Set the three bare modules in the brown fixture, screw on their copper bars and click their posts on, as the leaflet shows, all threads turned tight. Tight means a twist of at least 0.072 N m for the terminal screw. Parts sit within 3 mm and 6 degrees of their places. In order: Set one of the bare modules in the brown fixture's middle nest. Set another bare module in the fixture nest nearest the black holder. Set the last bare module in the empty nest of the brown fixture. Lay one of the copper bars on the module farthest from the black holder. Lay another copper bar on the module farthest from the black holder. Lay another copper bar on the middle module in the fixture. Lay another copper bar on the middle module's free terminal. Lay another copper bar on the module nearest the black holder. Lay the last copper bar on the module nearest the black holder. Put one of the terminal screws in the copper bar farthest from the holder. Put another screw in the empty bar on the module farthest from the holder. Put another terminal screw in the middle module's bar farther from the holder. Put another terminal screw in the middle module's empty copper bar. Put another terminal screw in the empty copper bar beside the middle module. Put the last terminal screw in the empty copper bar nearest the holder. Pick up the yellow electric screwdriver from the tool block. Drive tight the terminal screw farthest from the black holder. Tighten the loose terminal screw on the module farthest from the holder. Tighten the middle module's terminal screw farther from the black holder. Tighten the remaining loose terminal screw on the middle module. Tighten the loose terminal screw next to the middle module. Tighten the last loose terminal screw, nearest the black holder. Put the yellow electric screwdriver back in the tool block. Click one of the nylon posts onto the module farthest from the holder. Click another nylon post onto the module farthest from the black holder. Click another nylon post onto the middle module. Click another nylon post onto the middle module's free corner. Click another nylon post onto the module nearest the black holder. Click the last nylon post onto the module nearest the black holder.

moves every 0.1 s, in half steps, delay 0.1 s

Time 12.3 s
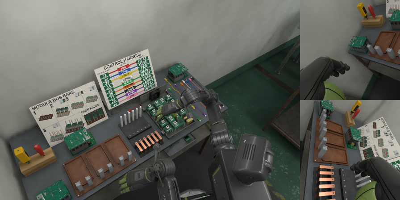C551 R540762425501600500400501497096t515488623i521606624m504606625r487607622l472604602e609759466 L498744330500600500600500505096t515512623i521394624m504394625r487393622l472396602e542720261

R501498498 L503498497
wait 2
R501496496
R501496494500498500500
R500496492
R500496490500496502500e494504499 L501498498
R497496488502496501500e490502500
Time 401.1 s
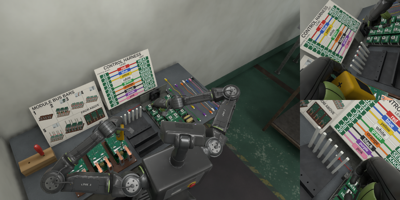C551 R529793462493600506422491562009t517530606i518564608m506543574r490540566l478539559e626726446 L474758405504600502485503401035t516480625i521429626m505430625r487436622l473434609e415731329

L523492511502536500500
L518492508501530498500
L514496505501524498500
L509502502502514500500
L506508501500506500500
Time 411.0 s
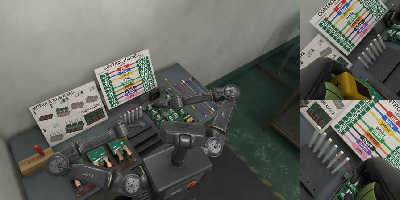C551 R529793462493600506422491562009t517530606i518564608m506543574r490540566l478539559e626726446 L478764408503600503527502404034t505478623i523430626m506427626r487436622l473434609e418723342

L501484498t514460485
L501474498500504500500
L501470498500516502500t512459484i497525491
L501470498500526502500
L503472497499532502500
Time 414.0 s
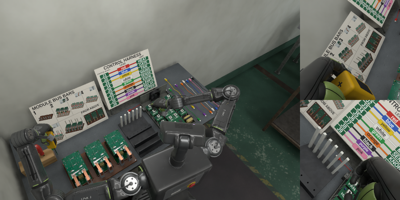C551 R529793462493600506422491562009t517530606i518564608m506543574r490540566l478539559e626726446 L381752385501600500503500400035t516479625i521428626m505430625r487436622l473434609e416743311

L406500496499468502500
L414502502500464502500
L419502507500462502500
L423502506500462502500
L426504507500464502500
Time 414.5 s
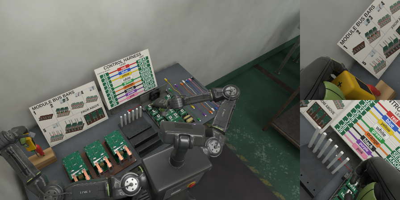C551 R529793462493600506422491562009t517530606i518564608m506543574r490540566l478539559e626726446 L356754384501600500534499406035t516479625i521428626m505430625r487436622l473434609e414739322

L426510507500464502500
L447534502502474501500
L470554497505486503500
L481548490509494504500
L489526486511498502500
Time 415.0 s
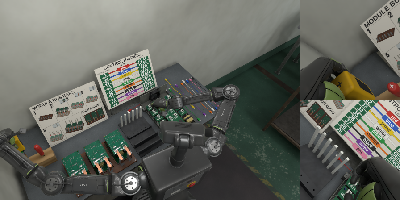C551 R529793462493600506422491562009t517530606i518564608m506543574r490540566l478539559e626726446 L341764384500600502554501416035t515479625i521428626m505429625r487436622l473434609e414741326

L498508490
L504498499502500501500
hold
hold
hold
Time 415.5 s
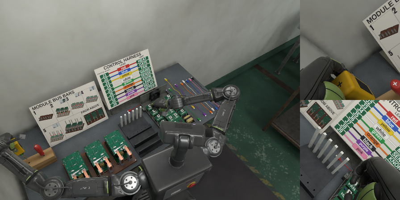C551 R529793462493600506422491562009t517530606i518564608m506543574r490540566l478539559e626726445 L340767383500600506555505416035t515479625i521428626m505429625r487436622l473434609e413743324

hold
hold
L506492499
hold
hold
hold
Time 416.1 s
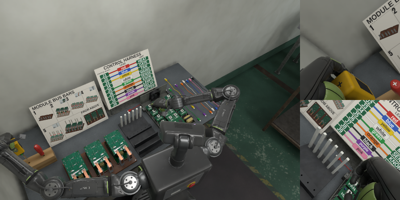C551 R529793462493600506422491562009t517530606i518564608m506543574r490540566l478539559e626726445 L340767383500600506555505416035t515479625i521428626m505429625r487436622l473434609e414742324

L501504496500500498500
L500514492497500495500
L500520492497500495500
L501522496
L503522497
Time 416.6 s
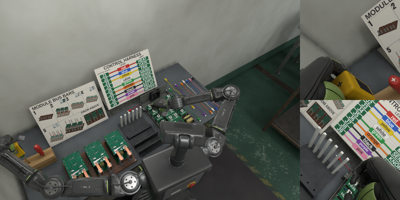C551 R529793462493600506422491562009t517530606i518564608m506543574r490540566l478539559e626726446 L339772382503600505555502416035t515479625i521428626m505429625r487436622l473434609e413743325

L505524497
L503534497
L504546499e500510490
L504548499500498498500
L504540499
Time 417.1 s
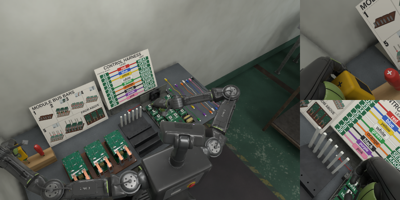C551 R529793462493600506422491562009t517530606i518564608m506543574r490540566l478539559e626726445 L339783381503600504555502417035t515479625i521428626m505429625r487436622l473434609e413747322

L504526499
L503514497
hold
hold
hold
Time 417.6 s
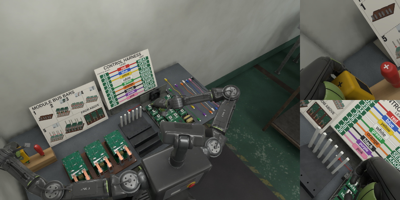C551 R529793462493600506422491562009t517530606i518564608m506543574r490540566l478539559e626726445 L339788381503600505556502417035t515479625i521428626m505429625r487436622l473434609e414748321

L504496499t501477494i500514497m500507498
Lt499500500i500501500m500501500
Lt500502500i500498500m500498500r500498500l500498500
Lt501504500i500496500m500496500r500495500l500495500
Lt501510499i500490500m500489500r500489500l500485500
Lt501517499i500483499m500481500r500482500l499481501
Lt500511499i500489499m499488500l501484500
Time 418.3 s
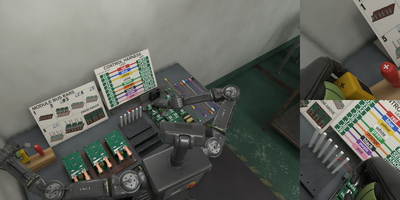C551 R529793462493600506422491562009t517530606i518564608m506543574r490540566l478539559e626726445 L339788381503600505556502417051t515487624i521421626m505422625r487429622l472425609e414748321

Lt500504500m499495500r500487500
Li500501500l501496499
Lt500498500m500501500
Ll499498500
Lt500499500
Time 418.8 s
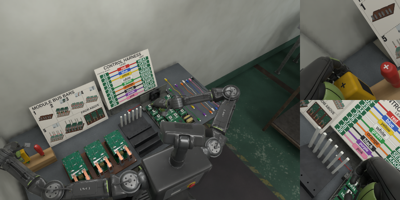C551 R529793462493600506422491562009t517530606i518564608m506543574r490540566l478539559e626726445 L339788381504600504556502417066t515494624i521413625m504413625r487413622l473410609e414748321

hold
hold
L504484499
L504468499
L504442499
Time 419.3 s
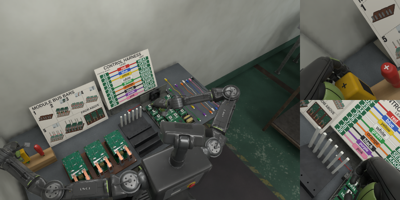C551 R529793462493600506422491562009t517530606i518564608m506543574r490540566l478539559e626726445 L339786381504600504556502417065t515494624i521413625m504413625r487413622l472410609e414748321

L506422501
L526418512
L547428524
L568448537499500502500
L585468546
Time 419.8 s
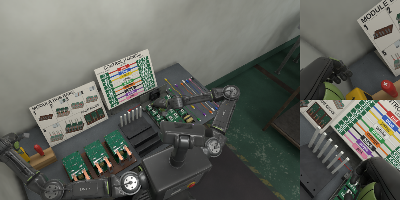C551 R529793462493600506422491562009t517530606i518564608m506543574r490540566l478539559e626726445 L348767387503600504556502417065t515494624i521413625m504413625r487413622l472410609e414744320

L593478552
L593478552e503496487
L593478552e501492496
L591478552498502500500
L591480552
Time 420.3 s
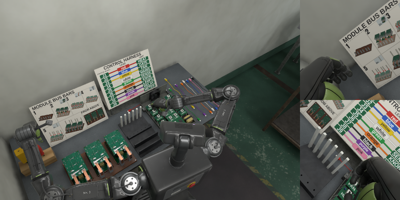C551 R529793462493600506422491562009t517530606i518564608m506543574r490540566l478539559e626726446 L369762399502600504556502417065t515494624i521413625m504413625r487413622l472410609e415744316

L590478550
L592478550
L592478550
L590478550498500500500e499476537
L593478552
